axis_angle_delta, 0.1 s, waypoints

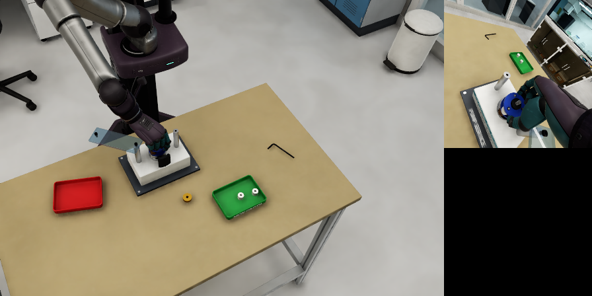R 513 -97 121, -4 5 -100, 79 62 0, 34, tips 15 12 124, 15 79 125, 6 43 70, -10 40 63, -21 39 57. Base. Camera 1347 -325 1255, -52 29 -80, 43 90 5

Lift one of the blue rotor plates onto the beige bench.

position: 0.0 0.0 1.8; gripper: 1.9; thumb: 0.1 2.0 -0.2; index: 0.2 -2.0 -0.3; middle: 0.0 0.0 -0.4; ring: 0.0 0.0 -0.3; little: 0.0 0.0 -0.3
base: 0.0 0.0 0.0
